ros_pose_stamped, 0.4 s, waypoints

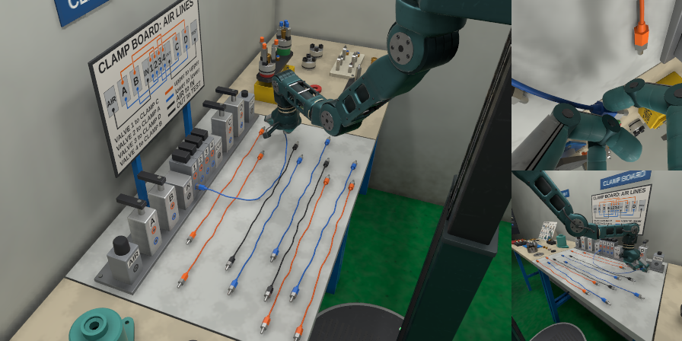R 482 -354 42, 29 -54 -79, 53 -59 61, 24, tips 0 29 104, 13 8 134, -14 8 135. Base. Camera 29 923 973, 31 -71 -64, -92 -40 0
pose: {position: {x: 0.4821, y: -0.3545, z: 0.0422}, orientation: {x: 0.891, y: 0.316, z: 0.050, w: 0.323}}
gripper: {position: 0.0235}
thumb: {thumb_x: 0.0000, thumb_y: 0.0285, thumb_z: 0.1037}
index: {index_x: 0.0133, index_y: 0.0077, index_z: 0.1342}
middle: {middle_x: -0.0142, middle_y: 0.0082, middle_z: 0.1347}
base: {forward: 0.0000, left: 0.0000, turn_left: 0.000}

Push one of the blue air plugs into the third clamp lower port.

pose: {position: {x: 0.5172, y: -0.2760, z: 0.0597}, orientation: {x: 0.800, y: 0.515, z: 0.050, w: 0.302}}
gripper: {position: 0.0089}
thumb: {thumb_x: 0.0000, thumb_y: 0.0286, thumb_z: 0.1037}
index: {index_x: 0.0027, index_y: 0.0019, index_z: 0.1264}
middle: {middle_x: -0.0034, middle_y: 0.0023, middle_z: 0.1267}
